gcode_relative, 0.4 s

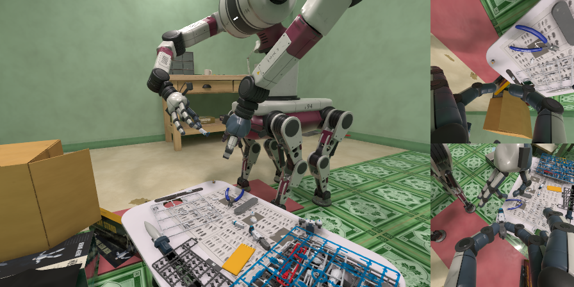R 541 140 490, -44 54 -71, 72 69 7, 6, tips 0 -13 144, 23 77 145, 0 11 146, -23 78 145. L 480 257 397, 28 -29 -92, 53 84 -11, 18, tips 0 19 129, 23 -101 131, 0 -17 131, -23 -102 129. Camera 788 868 608, -39 -89 -24, -91 41 -3

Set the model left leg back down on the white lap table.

T1 G91 G1 X-24.3 Y38.2 Z9.8 A-2.0 B0.3 C7.5 S0.0
T2 G91 G1 X-20.9 Y-21.0 Z66.0 A-5.2 B-8.9 C-6.7 S18.8
